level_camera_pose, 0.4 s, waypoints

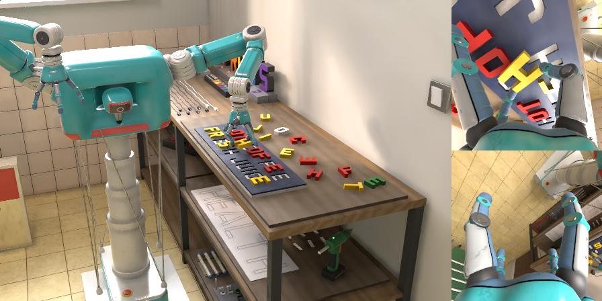R -538 521 1590, 0 100 0, 94 0 34, 126, tips 0 -73 123, 72 0 123, 0 72 123, -72 0 123. L 43 773 1873, 1 100 0, -81 0 -59, 55, tips 0 34 123, 98 0 106, 0 -34 123, -98 0 106. Base. Camera 844, -1 40 92, 100 2 0
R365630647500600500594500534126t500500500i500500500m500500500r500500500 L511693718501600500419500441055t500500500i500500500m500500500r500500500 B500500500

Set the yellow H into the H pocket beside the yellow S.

L500696718500600499407500464040t500490497m500514496
